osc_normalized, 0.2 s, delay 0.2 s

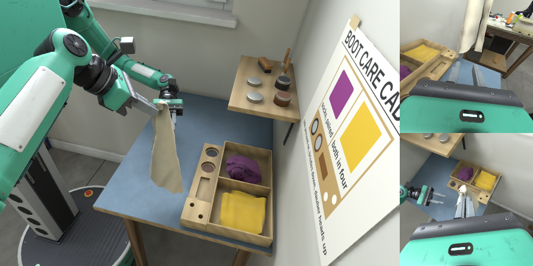R 477 -28 394, 56 42 -71, 60 -80 0, 2. L 451 147 184, 31 -92 -26, -95 -32 0, 30. Base. Camera 671 -447 731, -13 74 -66, 97 23 7

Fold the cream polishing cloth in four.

[0.004, 0.000, -0.002, 0.004, -0.003, -0.038, 1.00, 0.003, -0.001, 0.005, -0.004, 0.000, 0.011, 0.45, 0.000, 0.000, 0.000]
